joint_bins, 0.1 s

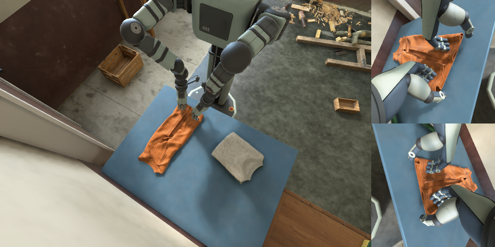R joints 96 8 45 119 40 39 -18, 352 -36 852, -18 -10 -98, 87 44 -21, 42, tips 13 12 105, 18 67 106, 4 67 105, -11 68 102. L joints 110 -5 20 121 11 34 -15, 367 74 854, -19 9 -98, -87 45 21, 43, tips 13 -12 104, 18 -67 105, 3 -67 105, -10 -67 102. Torso joints 825. Base. Camera 751 259 1748, -30 -23 -93, -52 86 -5

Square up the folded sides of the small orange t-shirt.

128 128 128 128 128 128 128 134 128 128 128 128 128 128 128 128 128 128 128 128 128 128 128 129 128 129 129 136 128 128 128 128 128 128 128 128 128 128 128 128 128 128 128 128
